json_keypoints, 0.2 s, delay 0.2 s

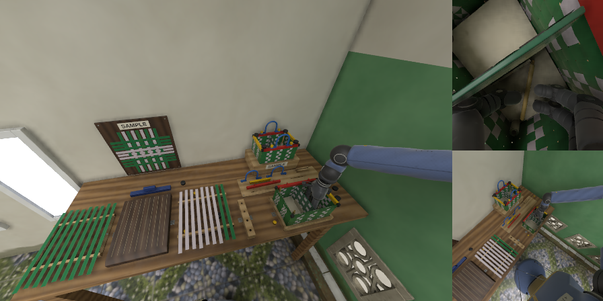R 617 -456 42, 0 2 -100, 93 -37 0, 19, tips 0 -21 159, 15 20 160, -15 20 160. Base. Camera 141 -6 823, 76 3 -65, 4 -100 -1
{"arm": {"points": [616.7, -458.8, 162.0, 599.1, -448.9, 42.1, 635.2, -463.5, 41.9], "thumb": [0.0, -21.5, 158.8], "index": [15.2, 19.9, 159.9], "middle": [-15.2, 20.0, 159.9]}, "base": [0.0, 0.0, 0.000]}

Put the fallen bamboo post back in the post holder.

{"arm": {"points": [617.3, -458.8, 154.1, 600.2, -448.8, 34.1, 636.3, -463.5, 34.1], "thumb": [0.0, -21.4, 158.9], "index": [15.2, 20.2, 160.1], "middle": [-15.2, 19.5, 159.2]}}
